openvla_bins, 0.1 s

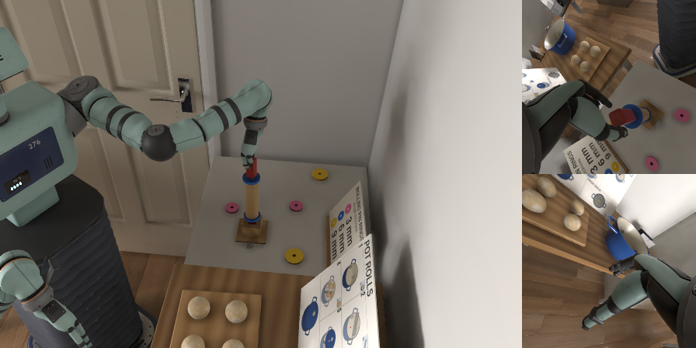R -426 365 1097, 0 73 69, 81 41 -43, 81, tips 13 -10 103, 18 89 104, 3 90 105. L -30 -44 1398, 8 46 89, 23 -87 43, 27, tips 13 -11 105, 12 -65 106, 6 -37 55. Base. Camera 1262, 0 -73 -69

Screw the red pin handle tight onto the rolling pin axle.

128 128 128 128 128 128 255 128 128 128 128 128 128 128 128 128 129 128 128 129 95 97 116 127 127 128 128 128 128 128 128 128 128 128 128
